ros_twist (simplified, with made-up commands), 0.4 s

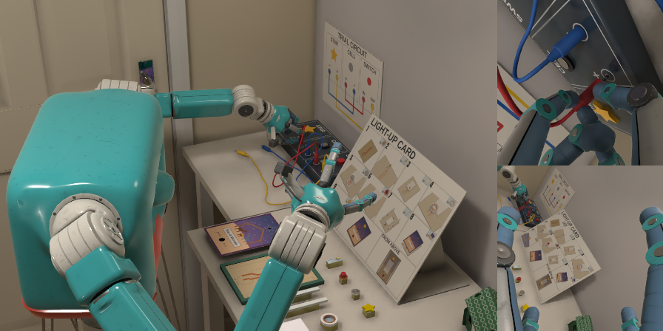R 437 -194 432, 32 94 -11, 94 -33 -12, 126, tips 0 -73 123, 72 0 123, 0 72 123, -72 0 123. L 458 694 77, 73 31 -61, -49 -38 -78, 0, tips 0 25 123, 11 0 126, 0 17 79, -5 0 123. Base. Camera 290 -1390 1159, 1 87 -50, 100 -2 -2

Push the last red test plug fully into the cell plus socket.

right_twist: {linear: {x: 0.000, y: 0.000, z: 0.000}, angular: {x: 0.00, y: 0.00, z: 0.00}}
right_gripper: {position: 0.126}
right_thumb: {thumb_x: 0.000, thumb_y: 0.000, thumb_z: 0.000}
right_index: {index_x: 0.000, index_y: 0.000, index_z: 0.000}
right_middle: {middle_x: 0.000, middle_y: 0.000, middle_z: 0.000}
right_ring: {ring_x: 0.000, ring_y: 0.000, ring_z: 0.000}
left_twist: {linear: {x: -0.002, y: 0.000, z: -0.019}, angular: {x: 0.00, y: 0.00, z: 0.00}}
left_gripper: {position: 0.000}
left_thumb: {thumb_x: 0.000, thumb_y: 0.000, thumb_z: 0.000}
left_index: {index_x: 0.000, index_y: 0.000, index_z: 0.000}
left_middle: {middle_x: 0.000, middle_y: 0.000, middle_z: 0.000}
left_ring: {ring_x: 0.000, ring_y: 0.000, ring_z: 0.000}
cmd_vel: {linear: {x: 0.000, y: 0.000}, angular: {z: 0.000}}
